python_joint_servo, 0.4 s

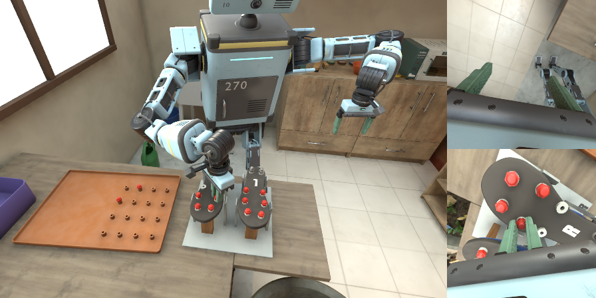R joints 74 32 -58 88 64 -104 114, 517 -212 153, -1 -2 -100, -93 -37 2, 16. L joints 130 68 -118 122 97 -83 40, 377 330 248, 0 1 -100, -20 -98 0, 100. Torso joints 495. Base. Camera 1040 -307 768, -77 17 -62, 20 98 1
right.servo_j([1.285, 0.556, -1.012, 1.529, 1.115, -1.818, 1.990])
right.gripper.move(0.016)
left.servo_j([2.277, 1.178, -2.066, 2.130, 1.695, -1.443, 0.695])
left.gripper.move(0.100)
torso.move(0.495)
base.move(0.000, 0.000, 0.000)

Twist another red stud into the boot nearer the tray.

right.servo_j([1.286, 0.555, -1.010, 1.528, 1.117, -1.820, 1.990])
right.gripper.move(0.031)
